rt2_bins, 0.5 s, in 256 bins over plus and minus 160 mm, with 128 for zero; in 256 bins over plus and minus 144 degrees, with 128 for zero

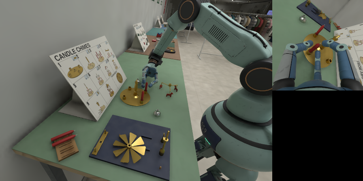R 350 -230 65, 27 89 -37, 96 -26 9, 30, tips 0 -23 147, 20 11 147, -20 12 146. Base. Camera 440 390 423, -5 -84 -55, -100 1 8

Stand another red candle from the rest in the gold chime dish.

0 133 119 162 126 128 129 201 128 128 128 128 128 128 128 128 128 128 128 128
